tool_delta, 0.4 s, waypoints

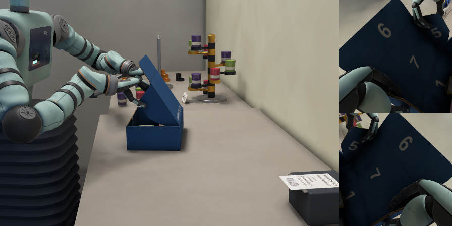R -77 308 1362, 64 77 7, 66 -59 47, 16, tips 11 25 104, 18 52 105, 3 57 106. L -60 308 1581, 61 77 -16, -59 58 56, 18, tips 13 -25 104, 17 -56 106, 4 -56 104. Base. Camera 464, 0 25 97, 100 2 0

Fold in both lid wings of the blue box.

R515467517476484491500t503500500i500501500m500498499 L514533517524484509498t501500500i500500500m500504500 B500500500
